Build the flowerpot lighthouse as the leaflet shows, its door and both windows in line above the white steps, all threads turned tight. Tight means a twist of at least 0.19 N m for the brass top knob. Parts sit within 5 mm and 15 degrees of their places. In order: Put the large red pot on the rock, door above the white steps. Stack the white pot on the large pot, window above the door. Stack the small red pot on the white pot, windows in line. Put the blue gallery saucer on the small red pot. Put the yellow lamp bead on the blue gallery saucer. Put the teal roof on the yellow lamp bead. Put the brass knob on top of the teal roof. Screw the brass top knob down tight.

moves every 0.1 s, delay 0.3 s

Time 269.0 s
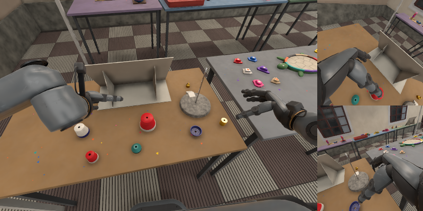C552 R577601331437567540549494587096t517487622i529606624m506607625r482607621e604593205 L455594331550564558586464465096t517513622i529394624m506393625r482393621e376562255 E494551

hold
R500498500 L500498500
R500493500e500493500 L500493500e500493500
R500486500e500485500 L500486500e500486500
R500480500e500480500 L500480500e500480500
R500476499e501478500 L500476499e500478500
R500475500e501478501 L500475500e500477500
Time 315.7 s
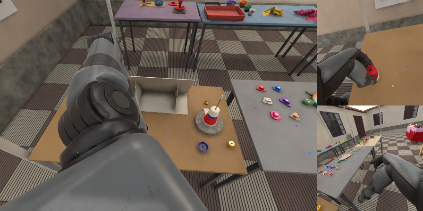C552 R625600209507567574600494496096t517487622i529606624m506607625r482607621e526593126 L442675323490592538597500526031t516480623i525434624m506432625r487459558e459559351 E556552

L542462513501518501500i499513496m500514495
L546466514500518500500
L549470516500518500500
L551473516501518500500
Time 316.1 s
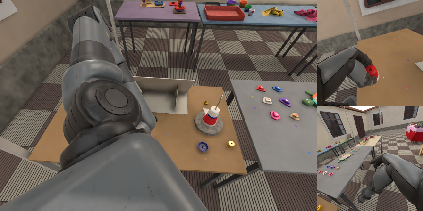C552 R625601209507567574600494496096t517487622i529606623m506607625r482607621e526593127 L456654327499592540600500504030t517480623i525433625m506432625r487458557e454544350 E556552

L552476517501518500500
L553479517501518500500e520493504
L554480517501518500500
L554481517500518500500
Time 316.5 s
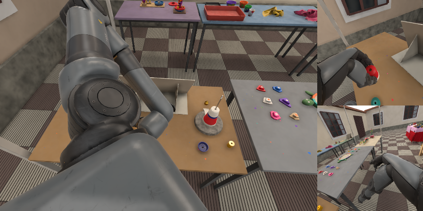C552 R625601209507567574600494496096t517487622i529606624m506607625r482607621e526593127 L477641334510592538597500476030t517480624i525434625m506432625r486458556e455537349 E556552

L554482517500517500500
L554483517500517499500
L554484517500517499500
L555485517501517499500e521491501
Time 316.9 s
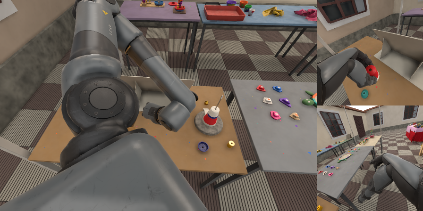C552 R625601209507567574600494496096t517487622i529606624m506607625r482607621e526593126 L498633340518592535589500454030t517480624i525434625m506432625r486458556e462534351 E556552

L555486517501518500500
L555486517500518500500
L555487517500517499500
L553488517500517499500
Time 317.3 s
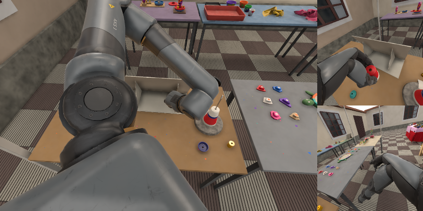C552 R625600209507567574600494496096t517487622i529606624m506607625r482607621e526593126 L526625348528592528572500430030t517480624i525434625m506432625r486458556e471531351 E556552

L549490517500516499500
L539493513500512499500
L527495509500508499500e513497498
L515498505500505499500e506497499
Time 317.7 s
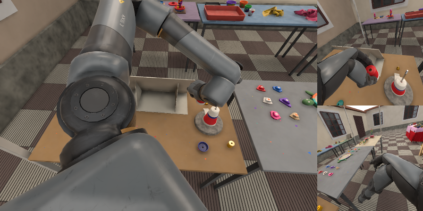C552 R625600209507567574600494496096t517487622i529606624m506607625r482607621e526593127 L551619355534592520551500414030t517480624i525434625m506432625r486458556e479529351 E556552

L507499502
L502500501500501500500
hold
hold
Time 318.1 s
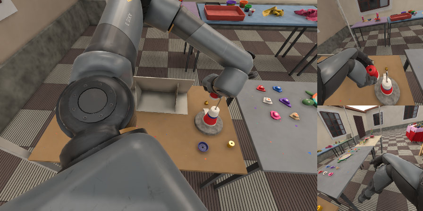C552 R625601209507567574600494496096t517487622i529606624m506607625r482607621e526593126 L564617359537592515538500408030t517480624i525434625m506432625r486458556e484528351 E556552

L507500504500507500500
L516500508500514501500
L523502512500521501500
L527507514500525501500
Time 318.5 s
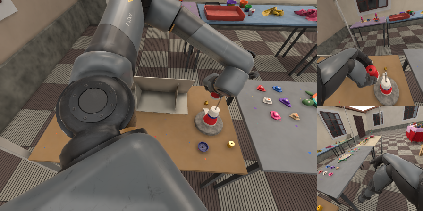C552 R625600209507567574600494496096t517487622i529606624m506607625r482607621e526593126 L565617360537592515537500407030t517480624i525434625m506432625r486458556e485528351 E556552

L521519511500519501500
L512530506500511501500
L505528503500505500500
L501519501
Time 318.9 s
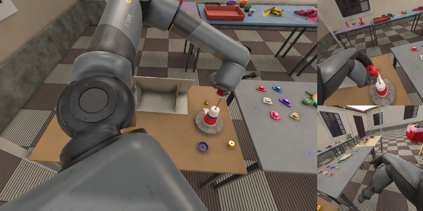C552 R625601209507567574600494496096t517487622i529606624m506607625r482607621e526593127 L574619364538593503509500400030t517480624i525434625m506432625r486458556e484529351 E556552

L499512499
L499509499
L499505500
hold
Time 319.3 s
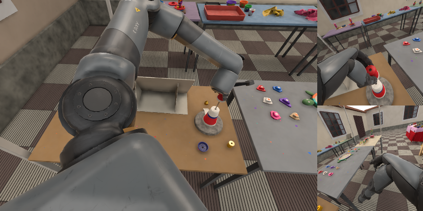C552 R625601209507567574600494496096t517487622i529606624m506607625r482607621e525593126 L577630366537593499498500400030t517480624i525434625m506432625r486458556e487534352 E556552

hold
hold
L500515500
L500532500e516513499
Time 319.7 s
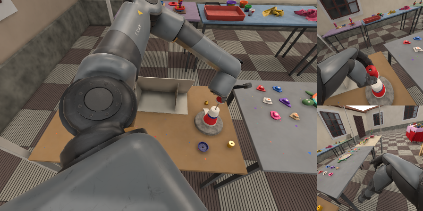C552 R625601209507567574600494496096t517487622i529606624m506607625r482607621e526593126 L577632365537593499498500400030t517480624i525434625m506432625r486458556e488535352 E556552

L500537500e516517499
L501533500e514519499
L500524500
L499513500
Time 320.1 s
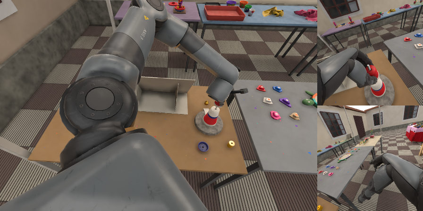C552 R625600209507567574600494496096t517487622i529606624m506607625r482607621e526593127 L577641366537593499498500400030t517480624i525434625m506432625r486458556e492538352 E556552

L500504500
hold
L500501500
hold
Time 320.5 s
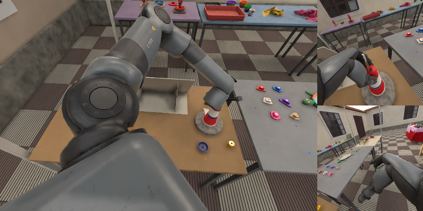C552 R625601209507567574600494496096t517487622i529606624m506607625r482607621e526593126 L577650365537593499498500400030t516480624i525434624m506433625r486458556e496545351 E556552

Lt503480496i499509498m500511496
L500500500t501493499i500503499m500504499
Lt500501500i500499500m500499500
L500499500t499501500i500499500
L500498500500499500500t500501500i500498500m500498500
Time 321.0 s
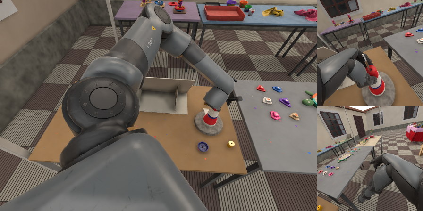C552 R625601209507567574600494496096t517487622i529606624m506607625r482607621e526593127 L577650365537593499498500400030t517480624i525434625m506433625r486458556e496545352 E556552

L500498500500494500500t500502500i500498500m500498500
L500499499500488500500t500505500i501493500m500493500r500501502
L500500499500483500500t500507500i501489500m500489500r500501505
L500500499500478500500t500504500r500501505
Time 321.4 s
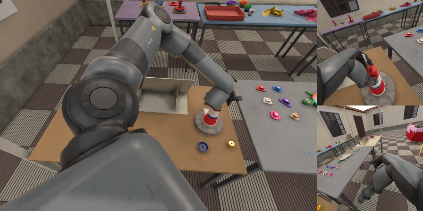C552 R625601209507567574600494496096t517487622i529606624m506607625r482607621e526593127 L577650365537593499499500400035t517483624i525432625m506431625r486458556e496545352 E556552

L500500498500475500500t500501500r500501506
L500500498500474500500t500499500i500498500r500501505
L500501498500474500500r500501504
L501501498499473500500
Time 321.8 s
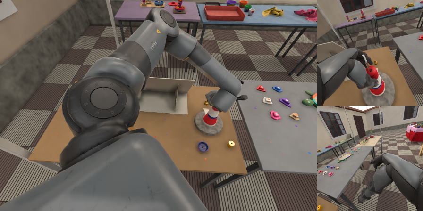C552 R625601209507567574600494496096t517487622i529606624m506607625r482607621e526593127 L577650366536593509524500403051t517488624i526422625m506420625r487459561e501547350 E556552

L501500498499473500500r500500501
L501500499500474501500
L500500499500474501500
L501500498500474500500
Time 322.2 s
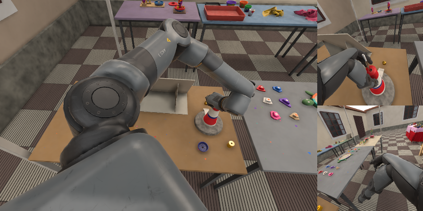C552 R625601209507567574600494496096t517487622i529606624m506607625r482607621e526593127 L577650365530593522561499421052t517488624i527420625m506419625r487460566e510553347 E556552

L501500499500474500500
L501500500500474500500
L501500499500475500500
L501500499500478500500
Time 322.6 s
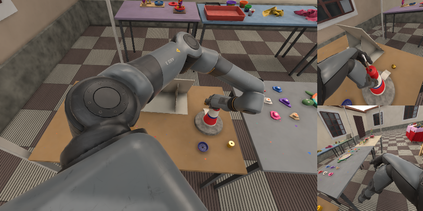C552 R625601209507567574600494496096t517487622i529606624m506607625r482607621e526593127 L577650365518593532587500452052t517487624i527420625m506419625r487460566e518559341 E556552

L501500500500484500500
L500500501500490500500
L500500500500495499500
L500500500500498499500
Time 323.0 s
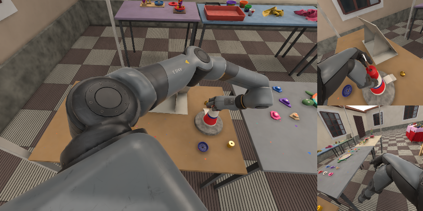C552 R625601209507567574600494496096t517487622i529606624m506607625r482607621e526593127 L577650364504593537599500488052t517487624i527420625m506419625r487460566e525565334 E556552

hold
hold
hold
L500486499t500505500i501494500m500495500
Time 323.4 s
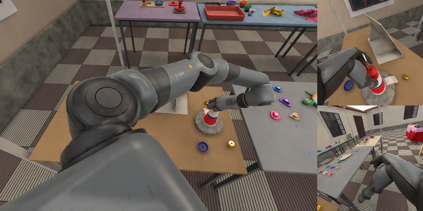C552 R625601209507567574600494496096t517487622i529606624m506607625r482607621e526593127 L577650365501593537600499498052t517487624i527420625m506419625r487460566e527567332 E556552

L499471496500501500500t500511500i501489500m500489500
L499462487499505500500t500515500i501485500m500486500
L497462476498509501500
L489479464497515501500
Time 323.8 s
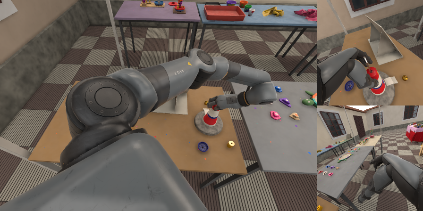C552 R625601209507567574600494496096t517487622i529606624m506607625r482607621e525593127 L577646364502593537600499498057t517490624i527416625m506416625r487460566e526565333 E556552

L481501455496521501500
L476518455496523502500
L474527458495523503500
L475533461495523503500
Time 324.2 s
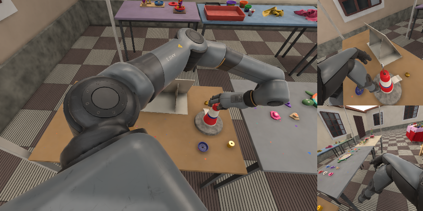C552 R625601209507567574600494496096t517487622i529606624m506607625r482607621e526593127 L575634354506594534599500483082t517503624i528404625m506404625r487460566e519555341 E556552

L476537464496523503500
L481542469496523503500
L485546475496523503500
L492547485497520503500
